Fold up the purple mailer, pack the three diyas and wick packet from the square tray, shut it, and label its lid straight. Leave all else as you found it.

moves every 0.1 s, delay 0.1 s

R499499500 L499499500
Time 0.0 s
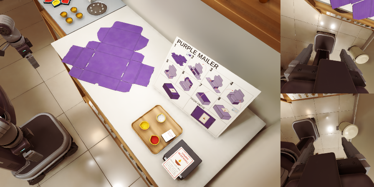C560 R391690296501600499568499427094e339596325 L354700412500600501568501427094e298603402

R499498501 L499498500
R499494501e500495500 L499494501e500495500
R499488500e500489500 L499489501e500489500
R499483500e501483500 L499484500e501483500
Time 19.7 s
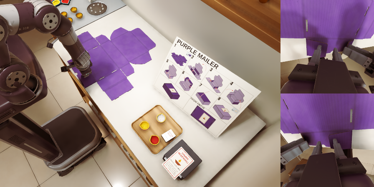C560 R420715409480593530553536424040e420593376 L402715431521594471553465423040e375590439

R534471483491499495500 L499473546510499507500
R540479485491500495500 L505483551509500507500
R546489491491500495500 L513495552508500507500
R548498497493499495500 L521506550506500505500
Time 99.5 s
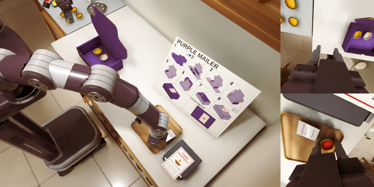C560 R513724313500600500464500407047e468614323 L396688476500600500562500422044e371569452

R498470500
R498463500
R499472500500500500500
hold
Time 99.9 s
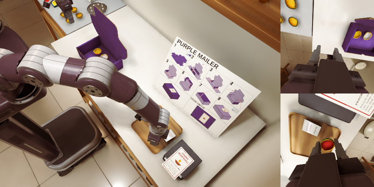C560 R513712313501600500464500407047e466604324 L395688476500600500562500422044e371569452

hold
hold
hold
R489491519500496500500
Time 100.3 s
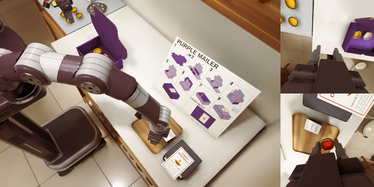C560 R513712313500600500464500407047e466604324 L396688476500600500562500422044e371569452

R480484538500491500500
R475481547500489500500
R475482547500489500500
R475483547500489501500
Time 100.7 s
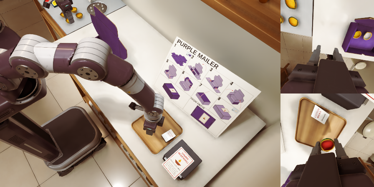C560 R506706328501600499475500403047e463591334 L395688476500600500562500422044e371569452

R474485545501489501500
R472489545501489501500
R470493546501489501500
R469496545500490501500
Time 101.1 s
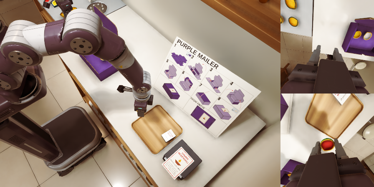C560 R495701347500600499490499400047e458583347 L395688476500600500562500422044e371569452

R467498544500490500500
R467499543501489500500
R468499543501489501500
R467499544501489501500
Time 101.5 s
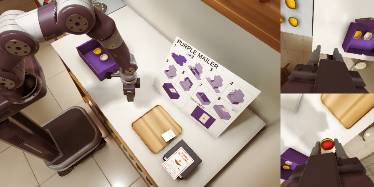C560 R482701365501600499506499400047e453580360 L395688476500600500562500422044e371569452

R467499544501489501500
R468499543501489500500
R468499544500490500500
R467499544500489501500
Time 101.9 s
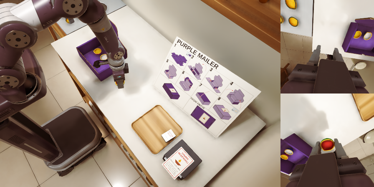C560 R469701384501600499521499402047e445578374 L395688476500600500562500422044e371569452

R468499543501489501500
R468500543501489501500
R468500544501489500500
R468499544501489500500
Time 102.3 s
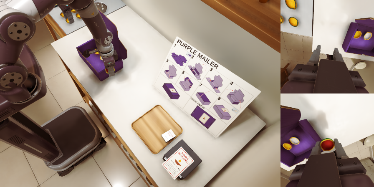C560 R455701402500600499536499407047e435579386 L395688476500600500562500422044e371569452

R468499545501489501500
R468499544501490501500
R468500544501489501500
R468502543501489501500
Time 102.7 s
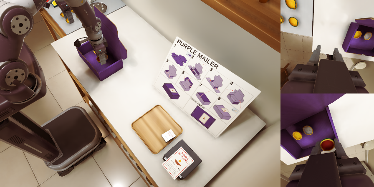C560 R442701421501600499550499413047e424581397 L395688476500600500562500422044e371569452

R470507541501489500500
R476522533501491500500
R482537523501494500500
R491547511
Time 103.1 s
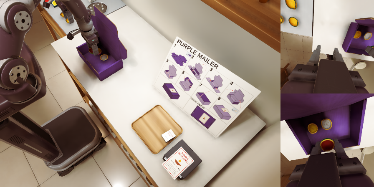C560 R430707436500600499562499421047e417591406 L395688476500600500562500422044e371569452

R497548503
R500535499
R500519498501500500510
R500506499
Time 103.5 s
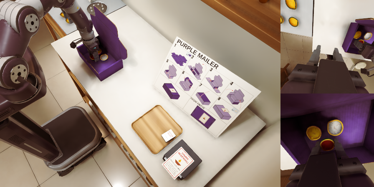C560 R429724438500600499562499422052e417605410 L395688477500600500562500421044e371569452

R499498499
R500477500
R501456499
R505447493
